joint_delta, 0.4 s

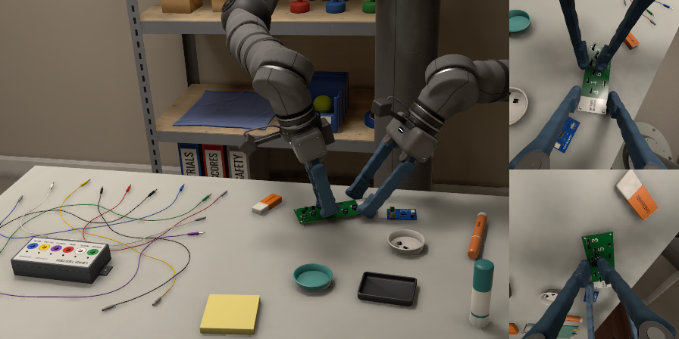R joints 58 12 -52 53 98 -111 -50, 632 -91 30, -11 23 -97, -90 -43 0, 13. L joints 34 14 -43 85 71 -79 -3, 590 -35 20, 27 -56 -78, -90 -43 0, 48. Camera 1670 95 644, -85 -26 -46, -25 97 -7

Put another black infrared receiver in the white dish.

R499497501491496506492493 L496496498485491511489491
